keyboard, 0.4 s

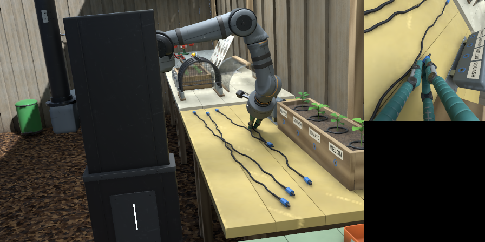R 246 505 1607, -9 69 72, -9 -72 69, 10. Base. Camera 526, -2 28 96, 100 9 0

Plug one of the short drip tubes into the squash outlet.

> r2 w2 x10
